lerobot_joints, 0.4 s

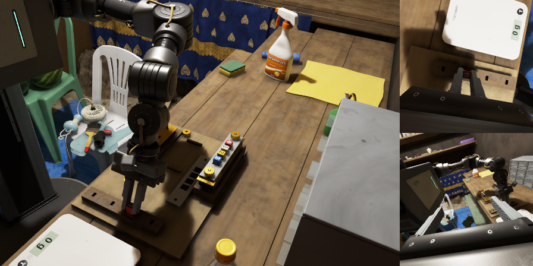R joints 32 61 11 127 -65 51 -98, 364 -262 331, -4 98 -20, 100 3 -2, 110. L joints 89 15 -97 79 -58 6 -101, 610 22 51, 10 -42 -90, -97 -24 0, 17. Torso joints 624. Camera 1031 -273 655, -49 62 -61, 76 65 5
{"right_j1.pos": 31.5, "right_j2.pos": 60.7, "right_j3.pos": 11.4, "right_j4.pos": 126.6, "right_j5.pos": -65.1, "right_j6.pos": 51.0, "right_j7.pos": -98.0, "right_grip.pos": 100, "left_j1.pos": 89.2, "left_j2.pos": 15.3, "left_j3.pos": -96.8, "left_j4.pos": 79.0, "left_j5.pos": -58.1, "left_j6.pos": 5.6, "left_j7.pos": -101.0, "left_grip.pos": 16, "t1.pos": 624.4}

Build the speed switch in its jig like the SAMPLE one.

{"right_j1.pos": 31.5, "right_j2.pos": 60.7, "right_j3.pos": 11.4, "right_j4.pos": 126.6, "right_j5.pos": -65.1, "right_j6.pos": 51.0, "right_j7.pos": -97.9, "right_grip.pos": 100, "left_j1.pos": 91.6, "left_j2.pos": 16.4, "left_j3.pos": -95.5, "left_j4.pos": 81.3, "left_j5.pos": -60.2, "left_j6.pos": 6.6, "left_j7.pos": -99.2, "left_grip.pos": 0, "t1.pos": 624.5}
